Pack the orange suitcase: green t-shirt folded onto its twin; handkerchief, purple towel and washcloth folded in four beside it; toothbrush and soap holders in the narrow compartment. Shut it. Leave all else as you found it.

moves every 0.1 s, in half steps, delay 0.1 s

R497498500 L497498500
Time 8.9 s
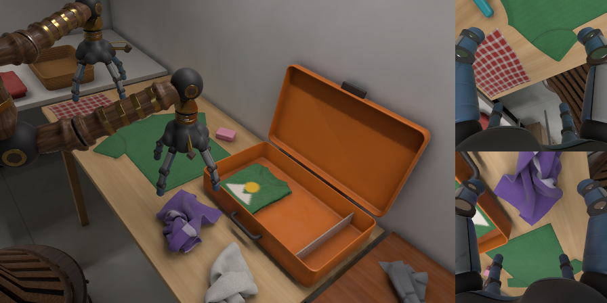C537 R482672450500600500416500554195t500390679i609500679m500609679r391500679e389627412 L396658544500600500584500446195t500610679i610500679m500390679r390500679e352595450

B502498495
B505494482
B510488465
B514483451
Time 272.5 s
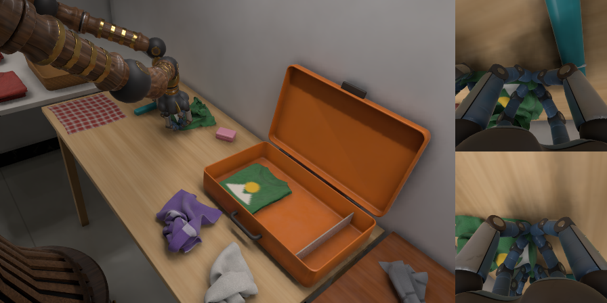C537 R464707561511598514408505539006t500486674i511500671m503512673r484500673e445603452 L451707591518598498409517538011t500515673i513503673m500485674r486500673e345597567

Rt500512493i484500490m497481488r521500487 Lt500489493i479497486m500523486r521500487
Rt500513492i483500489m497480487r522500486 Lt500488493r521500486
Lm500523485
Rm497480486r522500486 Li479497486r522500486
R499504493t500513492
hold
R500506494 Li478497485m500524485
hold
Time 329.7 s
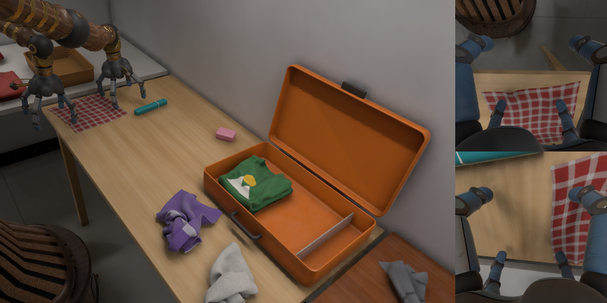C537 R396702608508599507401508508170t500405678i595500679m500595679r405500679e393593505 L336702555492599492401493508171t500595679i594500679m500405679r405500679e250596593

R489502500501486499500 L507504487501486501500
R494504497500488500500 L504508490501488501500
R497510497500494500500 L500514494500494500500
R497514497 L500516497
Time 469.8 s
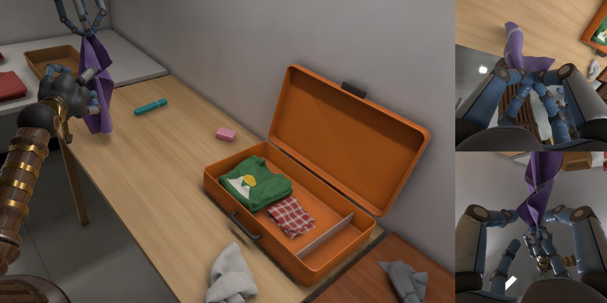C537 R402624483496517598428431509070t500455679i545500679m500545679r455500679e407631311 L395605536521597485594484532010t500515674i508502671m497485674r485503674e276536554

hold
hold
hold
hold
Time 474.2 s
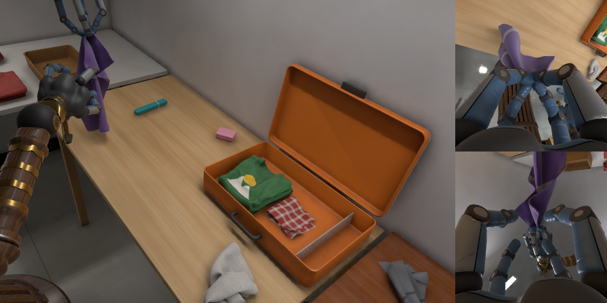C537 R402624483496517598428431509070t500455679i545500679m500545679r455500679e407631311 L395605536521597485594484532010t500515674i508502671m497485674r485503674e276536554

hold
hold
hold
hold
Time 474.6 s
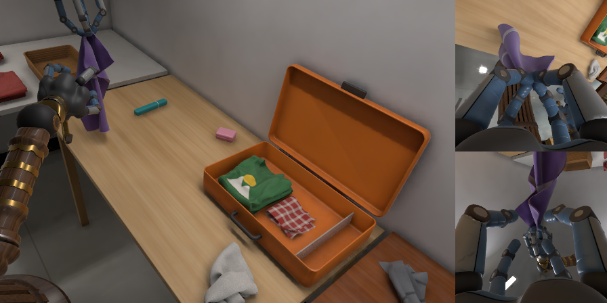C537 R402624483496517598428431509070t500455679i545500679m500545679r455500679e407631311 L395605536521597485594484532010t500515674i508502671m497485674r485503674e276536554

hold
hold
hold
hold
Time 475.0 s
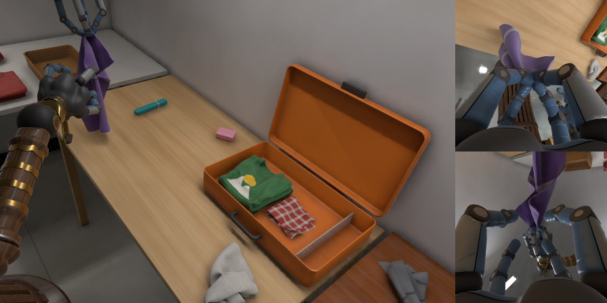C537 R402624483496517598428431509070t500455679i545500679m500545679r455500679e407631311 L395605536521597485594484532010t500515674i508502671m497485674r485503674e276536554

hold
hold
hold
hold
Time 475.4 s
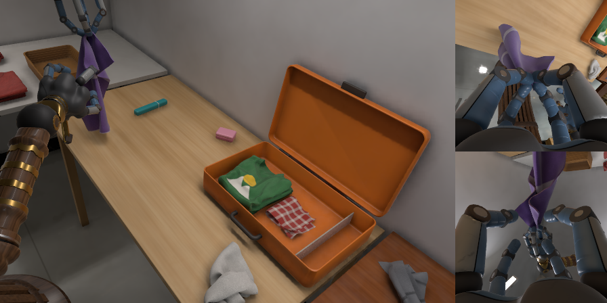C537 R402624483496517598428431509070t500455679i545500679m500545679r455500679e407631311 L395605536521597485594484532010t500515674i508502671m497485674r485503674e276536554

hold
R494500508503504494500t500504500i496500500m500496500r504500500
R489502520504506490500t500505500i495500500m500495500r505500500e472518525
R484502533507510484500t500505500i495500500m500495500r505500500e463524537
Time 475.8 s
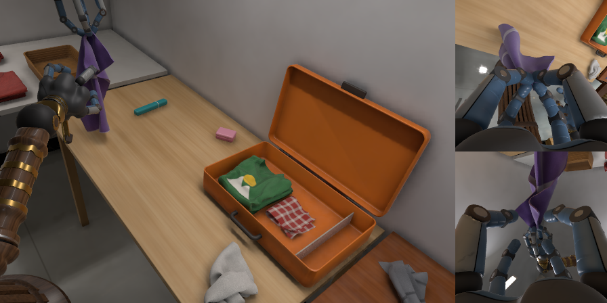C537 R402624484497516599427432509069t500456679i544500679m500544679r456500679e405632312 L395605536521597485594484532010t500515674i508502671m497485674r485503674e276536554

R482504541508514480500t500502500i499500500m500498500r501500500e451530547
R480502545508514477500t500506498i491500497m500492497r509500497e446530551
R480504545508514477500t500502500i498500500m500498500r503500500e456524550
R483504542510514479500t500504499i494500498m500494498r506500498e473516550
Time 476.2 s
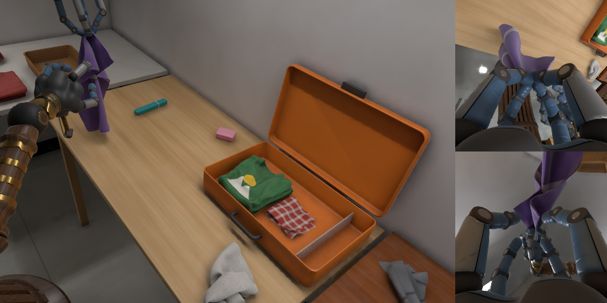C537 R399625493507510599419443512058t500462678i539500678m500539678r461500678e396638321 L395605536521597485594484532010t500515674i508502671m497485674r485503674e276536554

R482504541508514480500t500498501i502500501m500502501r498500501e482514550
R483502534507512482500t500502499i497500499m500497499r503500499e483512545
R486500525506510486500t500499501i502500501m500502501r498500501e483510537
R492500514503506492500e487506524
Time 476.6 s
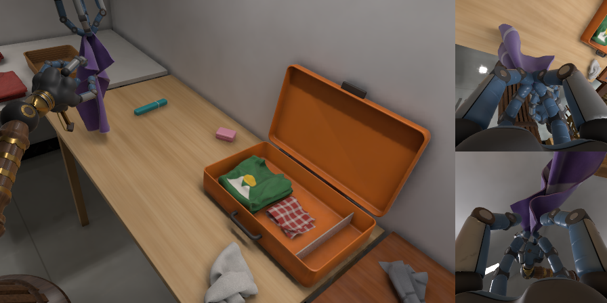C537 R395626503518502598412455517053t500463678i536500678m500536678r465500678e391641331 L395605536521597485594484532010t500515674i508502671m497485674r485503674e276536554

R496500504i502500501e494502511
Rm500501501e499500504
hold
hold
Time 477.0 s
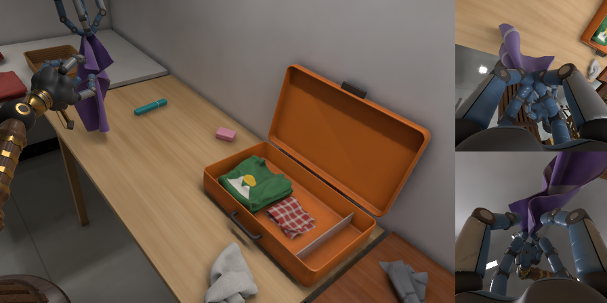C537 R394626506521500598411458519054t500463679i537500678m500537678r464500678e389642334 L395605536521597485594484532010t500515674i508502671m497485674r485503674e276536554

hold
hold
hold
hold
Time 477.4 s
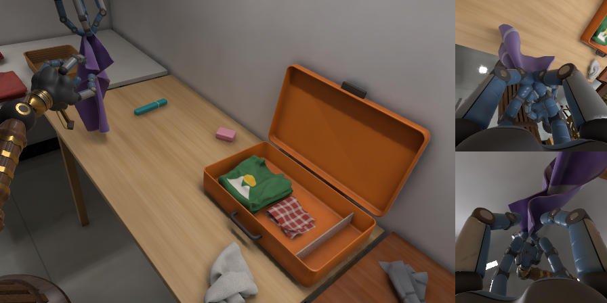C537 R394626506521500598411458519055t500463679i537500679m500537679r463500678e389642334 L395605536521597485594484532010t500515674i508502671m497485674r485503674e276536554

hold
hold
hold
hold
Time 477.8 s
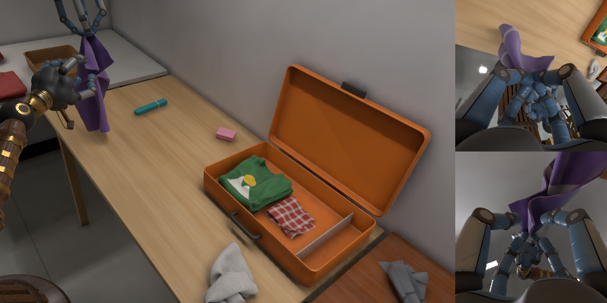C537 R394626506521500598411458519055t500463679i537500679m500537679r463500678e389642334 L395605536521597485594484532010t500515674i508502671m497485674r485503674e276536554

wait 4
R500498497
R501498504
R503500511e501502518
R503500520e506502528
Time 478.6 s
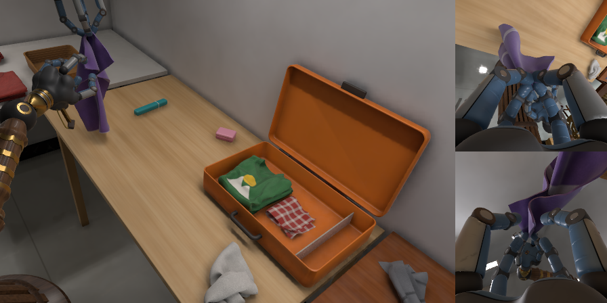C537 R395626507521500598411458519055t500463679i537500679m500537679r463500678e389642335 L395605536521597485594484532010t500515674i508502671m497485674r485503674e276536554

R506500528m500499500e503504534
R506500531t500504499i496500499m500495498r504500499e500504537
R507500530t500502500i499500500m500498500r501500500e499502535
R507500530t500503499i496500499m500496499r503500499e496502535
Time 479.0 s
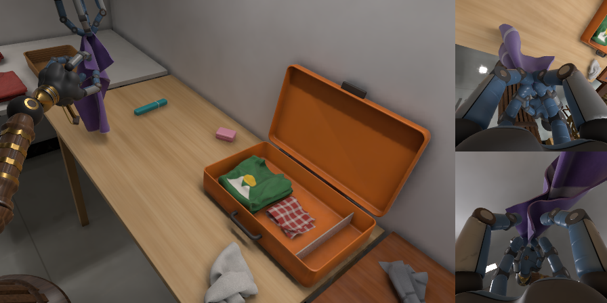C537 R396626514521500598411458519050t500465679i535500678m500535678r465500678e390642341 L395605536521597485594484532010t500515674i508502671m497485674r485503674e276536554

R507500527t500507497i490500496m500490496r509500496e494502534
R504498521t500499500i501500500m500501500r499500500e489502528
R503500514t500504499i495500498m500494498r506500498e486502520
Rt500498502i504500503m500504503r496500503e490502513
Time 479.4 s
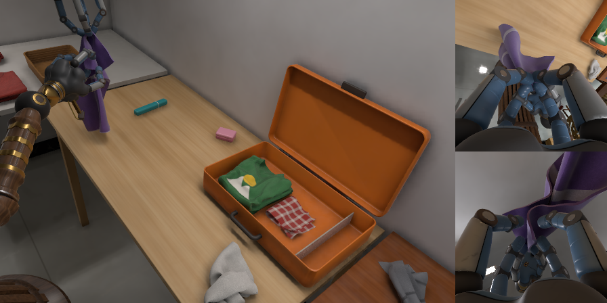C537 R398626520521500598411458519043t500468677i531500677m500531677r469500677e389643348 L395605536521597485594484532010t500515674i508502671m497485674r485503674e276536554

Rt500501500i498500500m500498500r501500500
R501498496t500507497i489500496m500490496r510500496
Rt500502501i498500501m500499501r502500501
Rt500501500i498500500m500498500r502500500
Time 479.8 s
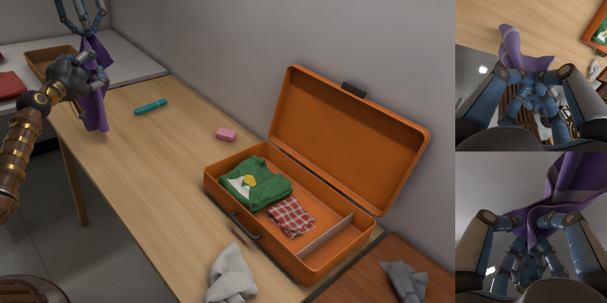C537 R398626521521500598411458519033t500472676i526500675m500525676r474500675e388643349 L395605536521597485594484532010t500515674i508502671m497485674r485503674e276536554

Rt500496502i505500503m500505503r494500503
Rt500502499i497500499m500497499r503500499
Rt500508496i489500495m500489495r511500495
Rt500503501i499500501m500499501r502500501
Rt500502500i496500499m500496499r504500499
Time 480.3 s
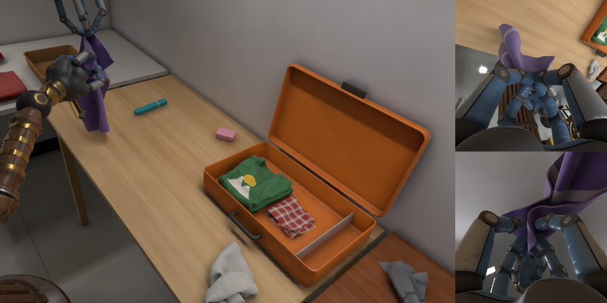C537 R398626521521500598411458519026t500476676i522500675m500521675r478500675e388643349 L395605536521597485594484532010t500515674i508502671m497485674r485503674e276536554

Rt500495503i506500504m500506504r494500504
Rt500501500i499500500m500499500r500500501
Rt500507496i490500495m500490495r510500495
Rt500503501i500500501m500500501r501500501
Rt500504498i494500497m500494497r507500497
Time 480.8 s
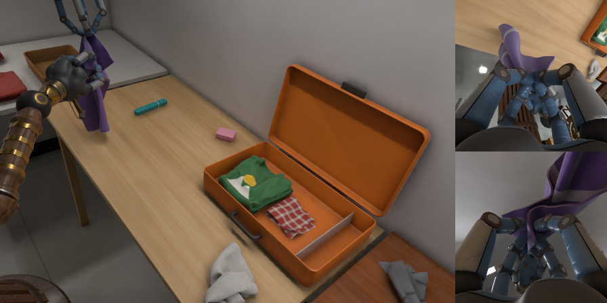C537 R398626521521500598411458519021t500478676i519500675m500518675r480500675e388643349 L395605536521597485594484532010t500515674i508502671m497485674r485503674e276536554

Rt500496503i506500504m500506504r494500504
Rt500501500i500500501m500499500r501500500
Rt500505498i493500497m500493497r507500497
Rt500511495i485500492m500485492r515500492
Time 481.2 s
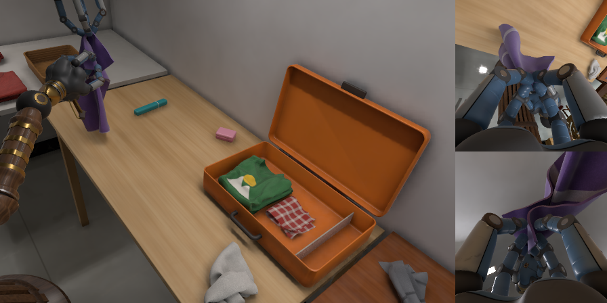C537 R398626521521500598411458519023t500478677i521500677m500520677r479500677e388643349 L395605536521597485594484532010t500515674i508502671m497485674r485503674e276536554

Rt500499502i502500502m500503503r497500503
Rt500496503i504500503m499504503r496501503
R499500496t500503499i494499498m499494497r507501497
Rt500513493i482500490m500482489r518500489
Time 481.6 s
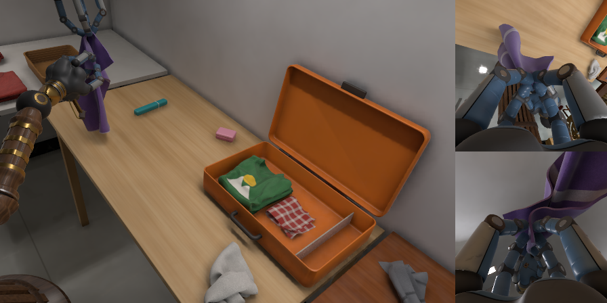C537 R398626521521500598411458519018t500480678i518500676m500518677r482500677e388643349 L395605536521597485594484532010t500515674i508502671m497485674r485503674e276536554

Rt500509495i487500493m500487493r513500493
Rt500507497i490499494m498488494r512502494
Rt500510494i485498490m498483490r517502490
Rt500513493i481498488m498480487r520502487
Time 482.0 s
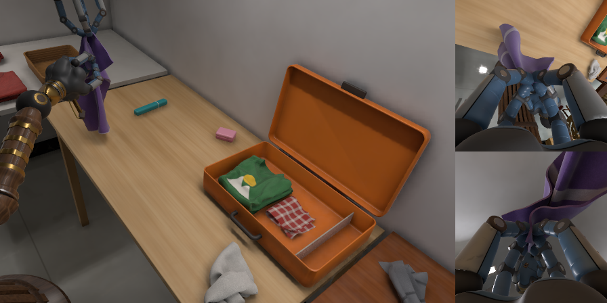C537 R398626521521500598411458519007t500486675i511502674m502513675r488497674e388643349 L395605536521597485594484532010t500515674i508502671m497485675r485503675e276536554

Rt500514491i479498485m498477484r522503484
Rt500514491i478498485m499477484r522503484
Rt500514491m499476484
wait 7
R507494490499500501500 L503494494
R514488486496496501500 L507492490499498499500
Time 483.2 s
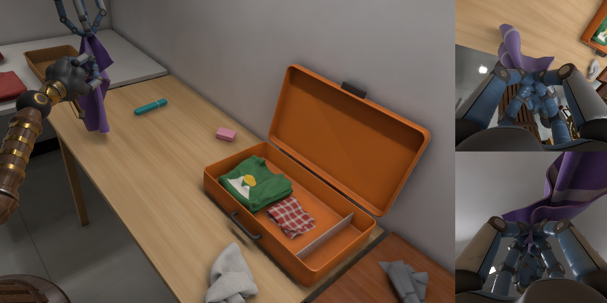C537 R398626521521501598411458519006t500487675i511502674m501512674r489497674e388643349 L395605536521597485594484532010t500515674i508502671m497485675r485503675e276536554

R520484483493494501500 L514492486499496499500
R527480479490492501500 L520490483497496500500
R531474475486490503500 L523488480496496499500
R537470472484488504500 L525488477497494497500
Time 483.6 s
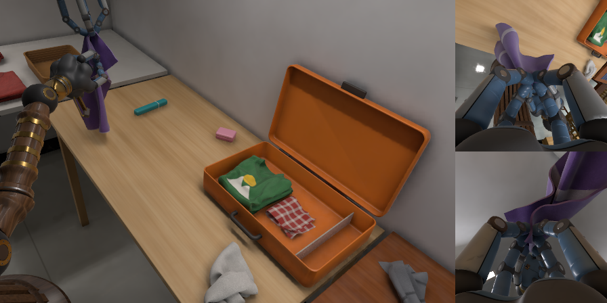C537 R403623517516508598411458518006t500487675i511502674m501512674r489496674e398641347 L399604533522596484593484535010t500515674i508502671m497485675r485503675e279536555

R541466470483488503500 L527488473497494497500e525500503
R542462469482486504500e637432496 L528488472496494499500e527498504
R542464469482486504500e639426497 L528488475494494497500e527500504
R541466470482486504500e632418498 L528488475496494496500
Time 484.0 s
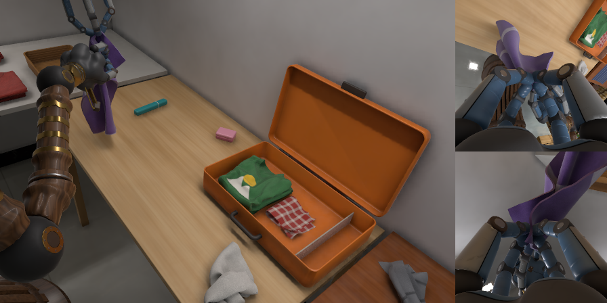C537 R412617511507522597411457515006t500487675i511502674m501512674r489496674e425629344 L405602528525595482591484539010t500515674i508502671m497485674r485503675e284536555

R544464470482486504500r522504485e607416494 L528484475497492497500
R542464469480486503500e595414493 L530486473496492499500
R544464467480486503500e600396490 L530486473494494497500
R545464469480486506500e603378490 L530488473496494496500
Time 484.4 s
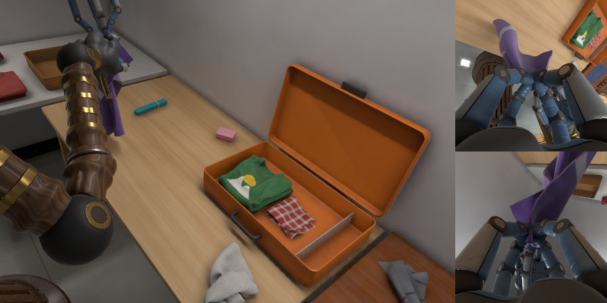C537 R421609505496536593411457513006t500487675i511502674m501512675r489496673e449612342 L412599523527594480588484545010t500515674i508503671m497485674r485503675e289535556

R545466469480486506500 L531488472496492496500
R547466470480486506500 L530486473494492497500
R547466470480486506500 L530486473494494497500
R545464469482486504500 L530486473497494497500
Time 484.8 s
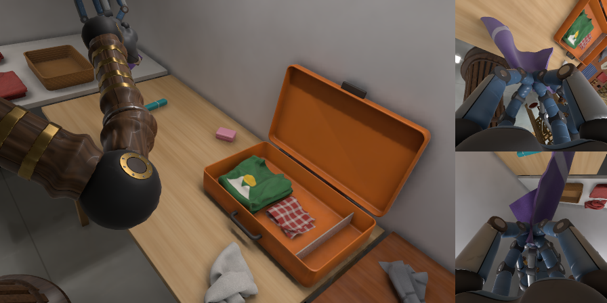C537 R431603498485549586411455511006t500487675i511502674m502512675r489496673e469586339 L419596517531593478585484551010t500515674i508503671m497485674r485503675e295536556

R544468470482486504500 L527488476497494497500
R541470473482486504500 L525488477497494497500e525498500
R537472477484488501500 L521490482497494497500e527498499
R531476480487492501500 L517492483497496497500e524498499
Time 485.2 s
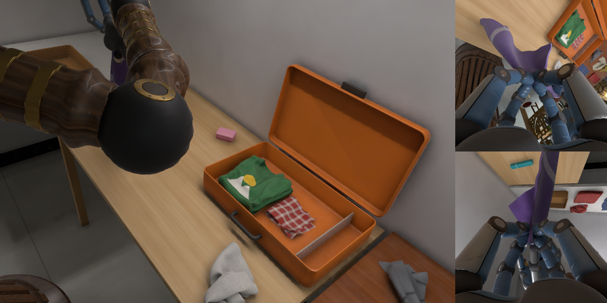C537 R439596492476559577412453508006t500486675i511502674m502512675r490496673e480557336 L426594512533591477582484555010t500515674i508503671m497485674r485503675e301536556

R527482484490494504500 L513494487497496497500e518500499
R521488487493494501500 L508494492t500488493e516504499
R514492491497498500500 L501496496500498500500t500495496i494497495m503514490r515497490
Lt500511502i514497504m503494500r495497500
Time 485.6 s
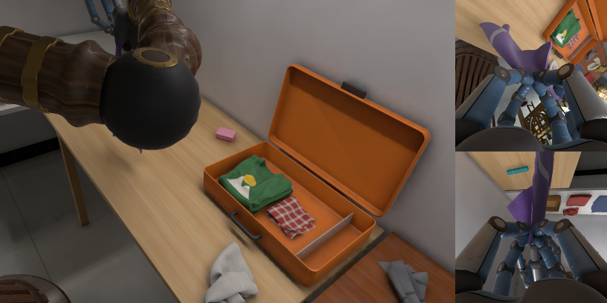C537 R443593489471564571412453507006t500487675i511502674m502512675r490496673e481548336 L429593510535590476580484557010t500515674i508503671m497485675r485502675e304536556

Lt500517504i529497508m503478504r479498504
Lt500520504i529498507m502475504r475497504
R503500497500500500500 Lt500517504i522499505m501479504r479499504
Lt500509501i510500501m500491501r491500501
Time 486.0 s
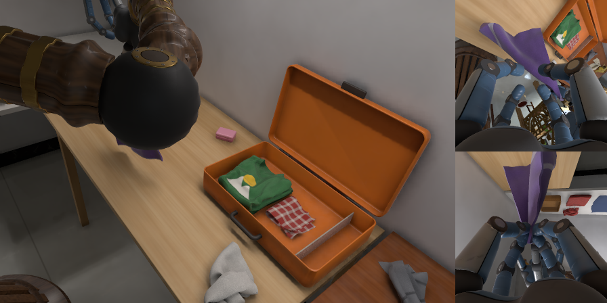C537 R444593489471564571412453507006t500486675i511502674m502512675r490496673e481548336 L429593510535591476580484558049t500534678i534500678m500465678r465500678e304536556

R499500499 Lt500504501i504500501
hold
Lr501500500
hold
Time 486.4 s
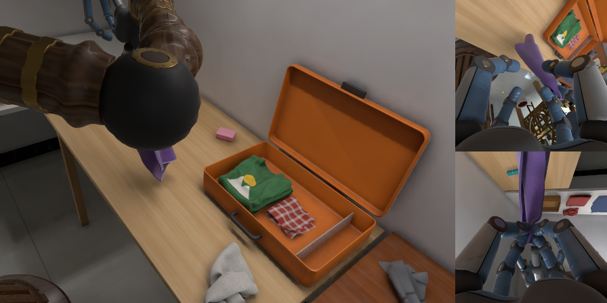C537 R444593489471564571412452507006t500486675i511502674m502512675r490496673e481548336 L429593510535591476580484558061t500540679i540500679m500460679r460500679e304536556

hold
hold
hold
hold
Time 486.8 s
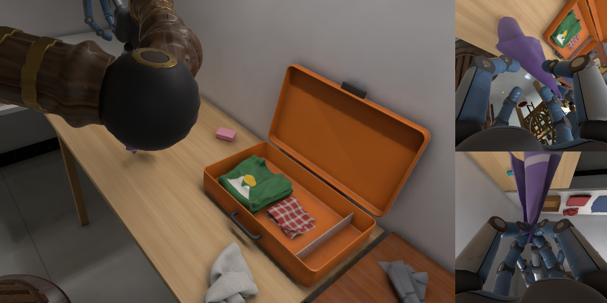C537 R444593489471564571412452507006t500486675i511502674m502512675r490496673e481548336 L429593510535591476580484558061t500540679i540500679m500460679r460500679e304536556

L493498501497498500500
L486498506494494497500
L479500510492490497500
L473500516490486496500
